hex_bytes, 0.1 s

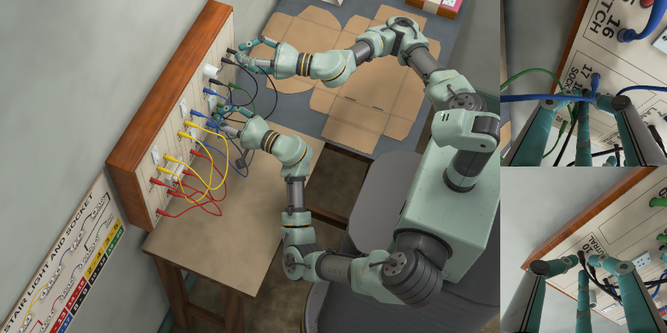R -23 1313 1075, -96 7 25, -21 40 -89, 19, tips 0 -18 146, 15 9 146, -15 9 146. L -83 1460 980, -83 10 55, -51 -54 -67, 5, tips 0 10 145, 9 -5 147, -9 -6 146. Base. Camera 1660, 0 87 49, 100 0 0

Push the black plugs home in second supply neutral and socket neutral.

800800800800800800DD3800800800800800800800800800800800800800800800DFB80082480C8287E88167D37E88188057FF7FF
